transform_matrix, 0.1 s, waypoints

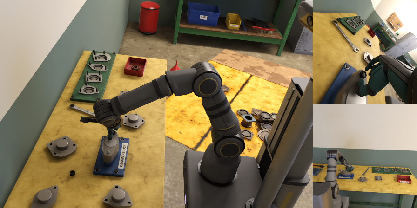R 458 -49 67, -1 -3 -100, -23 -97 3, 17, tips 13 18 91, 14 60 91, 6 36 62. Base. Camera 350 812 836, -3 -81 -58, -99 -4 11
matrix: 0.974 -0.226 -0.009 0.458 -0.226 -0.974 -0.031 -0.049 -0.001 0.032 -0.999 0.067; gripper: 0.017; thumb: 0.013 0.018 0.091; index: 0.014 0.060 0.091; middle: 0.006 0.036 0.062
base: 0.000 0.000 0.000

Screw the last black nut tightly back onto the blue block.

matrix: 0.975 -0.222 -0.006 0.458 -0.222 -0.974 -0.036 -0.048 0.002 0.036 -0.999 0.079; index: 0.014 0.061 0.091; middle: 0.006 0.037 0.062
base: 0.000 0.001 0.000
